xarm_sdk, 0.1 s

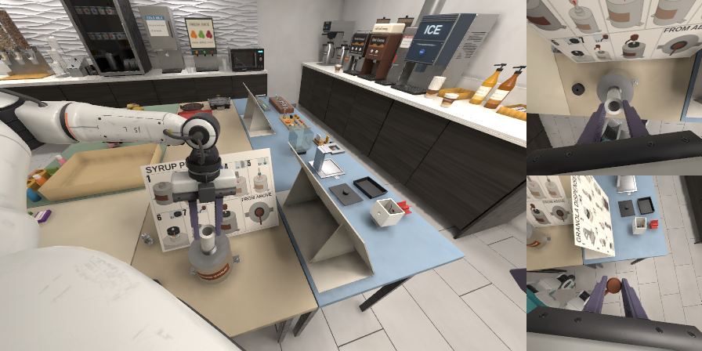R 387 -217 360, 26 15 -95, 50 -87 0, 32. L 292 293 193, -24 -1 -97, 75 -63 -18, 40. Base. Head 30 40. Camera 144 42 593, 66 38 -64, 50 -87 0
right.set_servo_cartesian([386.6, -216.5, 359.8, -179.9, -17.4, 30.0])
right.set_gripper_position(216)
left.set_servo_cartesian([292.1, 292.9, 193.5, -169.6, 9.5, 51.6])
left.set_gripper_position(267)
base.move(0.0, 0.0, 0.0)
head.move(29.9, 40.0)

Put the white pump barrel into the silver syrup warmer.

right.set_gripper_position(151)
left.set_servo_cartesian([294.4, 290.8, 191.5, -169.6, 9.5, 51.6])
left.set_gripper_position(6)
base.move(0.1, 0.0, 0.0)
head.move(29.8, 40.0)
